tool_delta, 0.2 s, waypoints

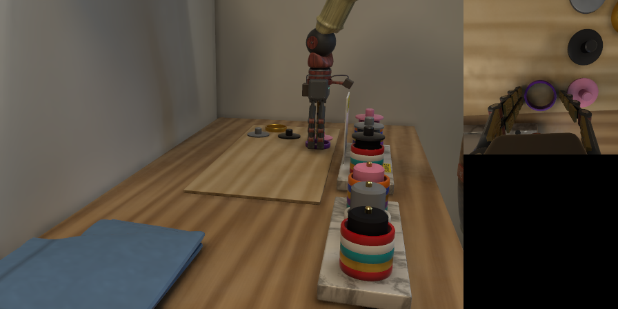R 247 343 1359, 1 100 0, 27 0 96, 84. Base. Camera 372, 0 27 96, 100 1 0

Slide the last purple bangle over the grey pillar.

R500500500500500500480 B500500500
